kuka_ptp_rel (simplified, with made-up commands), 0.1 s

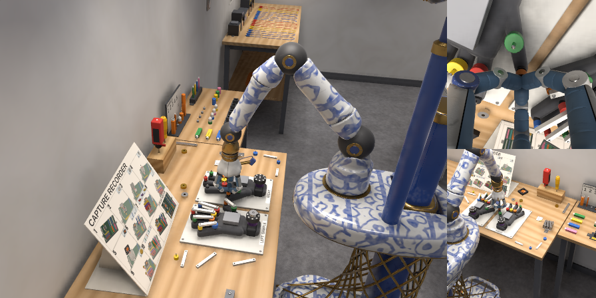R joints 10 38 7 116 -10 26 -85, 467 -26 65, 0 1 -100, 0 100 1, 0, tips 0 -7 131, 6 3 132, -7 4 132. Torso joints 591. Base. Camera 289 1164 1013, 14 -83 -54, -98 -18 3

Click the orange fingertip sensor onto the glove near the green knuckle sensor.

PTP_REL {A1 -0.11, A2 0.69, A3 -0.14, A4 -0.18, A5 -0.13, A6 -0.49, A7 0.10}
GRIP(3.1)
